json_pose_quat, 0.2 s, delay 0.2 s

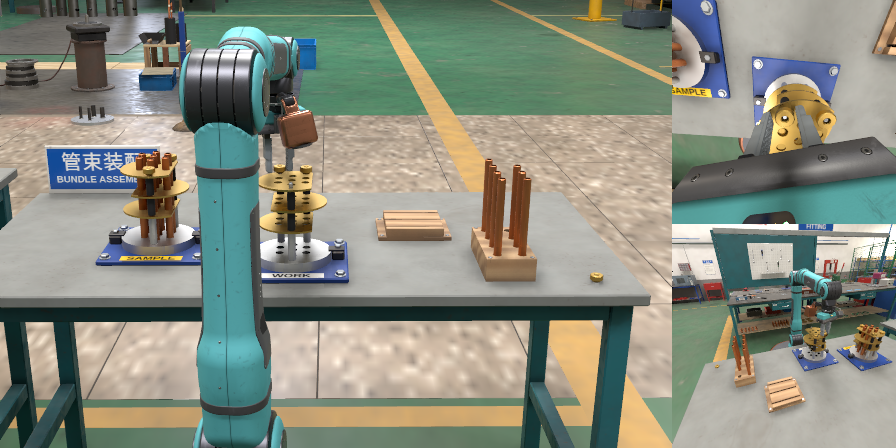R 559 -219 201, -1 0 -100, -2 -100 0, 33. Base. Camera -1176 277 680, 89 -32 -32, -34 -94 0
{"arm": {"position": [0.559, -0.219, 0.201], "rotation": [0.001, -1.000, 0.011, 0.005], "gripper": 0.033}, "base": [0.000, 0.000, 0.000]}

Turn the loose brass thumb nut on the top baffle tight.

{"arm": {"position": [0.559, -0.220, 0.202], "rotation": [-0.001, -0.877, -0.480, 0.004]}}
